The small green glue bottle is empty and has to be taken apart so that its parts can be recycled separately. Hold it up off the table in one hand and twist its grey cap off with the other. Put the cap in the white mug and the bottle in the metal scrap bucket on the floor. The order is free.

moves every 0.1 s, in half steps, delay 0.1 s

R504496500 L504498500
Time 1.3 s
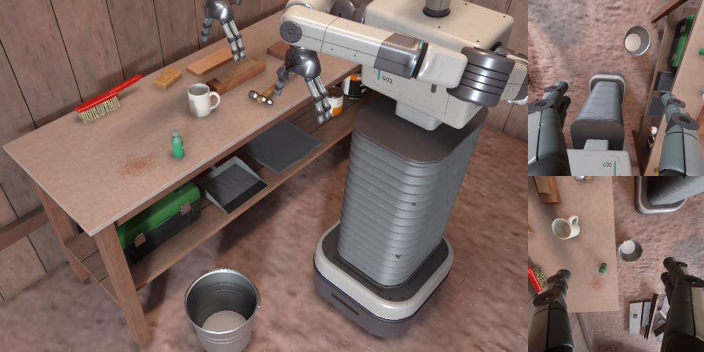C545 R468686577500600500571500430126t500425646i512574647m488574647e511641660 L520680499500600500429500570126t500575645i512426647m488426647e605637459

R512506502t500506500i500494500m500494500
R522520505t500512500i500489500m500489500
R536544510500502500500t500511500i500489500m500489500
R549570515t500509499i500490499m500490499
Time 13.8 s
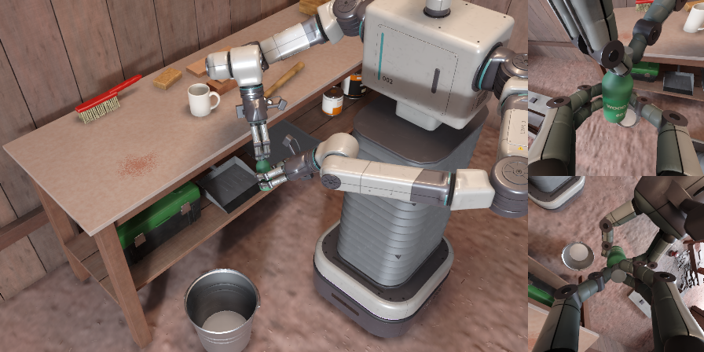C545 R496717496513593465517463409010t500487645i512512646m488515647e488709598 L499732490424558530548519586030t500524645i512478646m488477646e629688434

hold
hold
R502498501502490501500
R500498500504476505500
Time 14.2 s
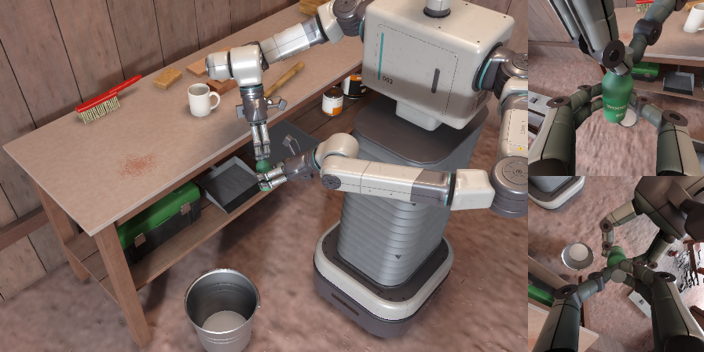C545 R496717496513593465517463409010t500487645i512512646m488515647e488709598 L499732490424558530548519586030t500524645i512478646m488477646e629688434

R500496500501458512500
R500496500494442520500t500521490i500486494m500479491
R501498503488422527500t500523488i500482492m500478490
R499496502486410531500t500526486i500479490m500477489
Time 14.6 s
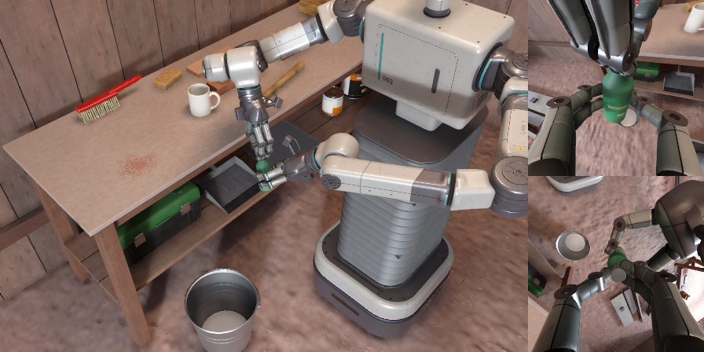C545 R496717496515594469552465422010t500487645i512513647m488514646e487708597 L499732489424558529548519586029t500524645i512479646m488478646e629688434

R499496502485402533500t500527485m500476488
R500496500484402534500i500479490
R498498499484402534500
R501496498485402533500
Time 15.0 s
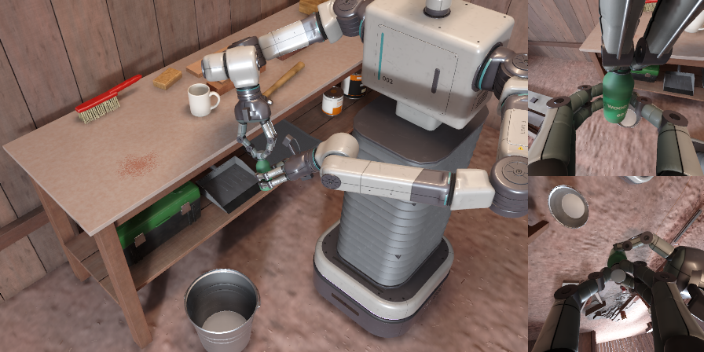C545 R495717496515594468596478482009t500487645i512512646m488514646e486705598 L499732490424558529548519586029t500524645i512479646m488478646e629688434

R501496498485404533500e498496495
R501496498484404534500
R503496499484402534500
R504494497485402533500
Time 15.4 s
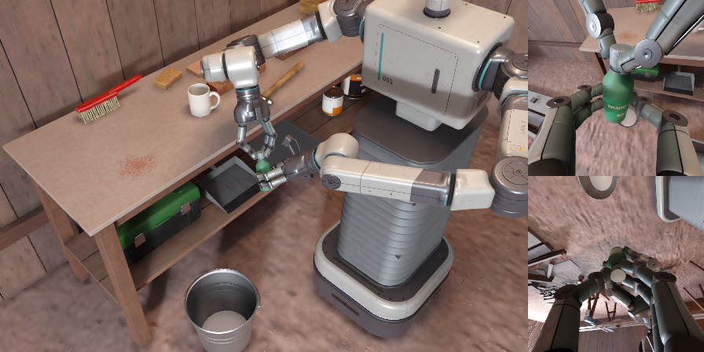C545 R495717495515594468585504553009t500487645i512512646m488514646e486703598 L499732489424558529548519586029t500524645i512479646m488478646e629688434

R504494497485402533500
R504496497484404534500
R503496499484402534500 L504496502
R504494500484402534500
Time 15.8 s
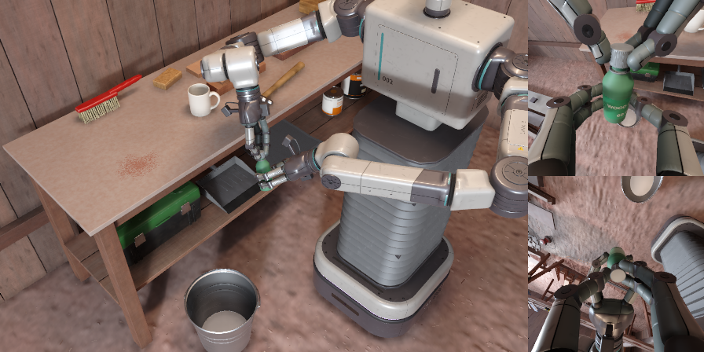C545 R495716495515594468525527593009t500487645i512512646m488514646e485701598 L499732489424558529548519586029t500524645i512478646m488478646e629688434

R506494501482402534500
R506494501483404532500
R506494501485402533500
R506494501485402533500
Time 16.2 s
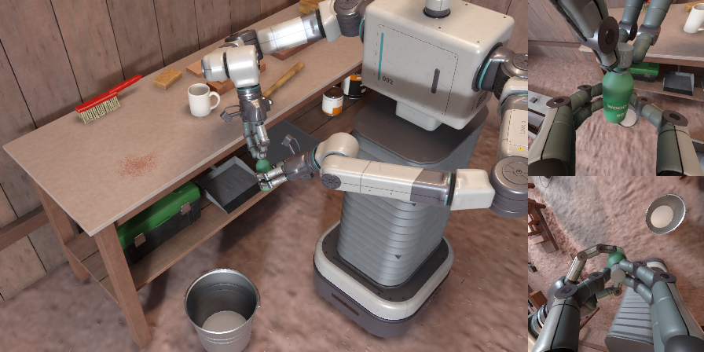C545 R496716495516594468450535579009t500487645i512512646m488514646e484699599 L499731490424558529548519586029t500524645i512478646m488478646e629688434

R505494503485404533500
R505494503484404534500
R504492505482402534500
R504494505485404533500
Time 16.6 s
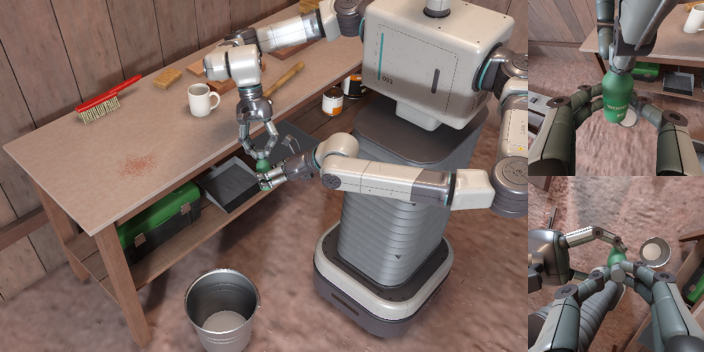C545 R496715495515594468404522520009t500487645i512512646m488514646e484698600 L499731490424558530548519586029t500524645i512478646m488478646e629688434

R504494505485402533500
R503494504485400533500
R502492505485402533500
R502492505485406533500
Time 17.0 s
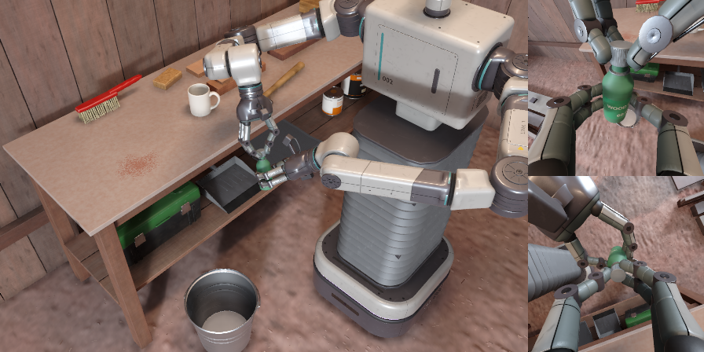C545 R496715496515594469414497449009t500487645i512512646m488514646e483696601 L499731490424558529548519586029t500524645i512478646m488477646e629688434

R502496505488418527500
R501498503489434521500
R501498503493464512500
R502498501497486505500
